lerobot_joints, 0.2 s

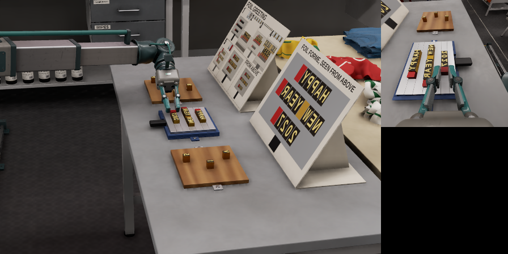R joints -17 83 177 178 -57 -102 -75, 820 42 42, -1 -87 -50, -100 1 0, 17. Torso joints 561. Base. Camera 482 -1742 808, 20 89 -42, 98 -21 2
{"j1.pos": -17.2, "j2.pos": 83.3, "j3.pos": 177.0, "j4.pos": 177.6, "j5.pos": -57.4, "j6.pos": -101.9, "j7.pos": -75.1, "grip.pos": 18, "t1.pos": 560.9, "forward.pos": 0.0, "left.pos": 0.0, "turn_left.pos": 0.0}

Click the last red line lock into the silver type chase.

{"j1.pos": -17.2, "j2.pos": 83.0, "j3.pos": 177.4, "j4.pos": 177.9, "j5.pos": -57.3, "j6.pos": -101.7, "j7.pos": -74.9, "grip.pos": 7, "t1.pos": 560.9, "forward.pos": 0.0, "left.pos": 0.1, "turn_left.pos": 0.0}
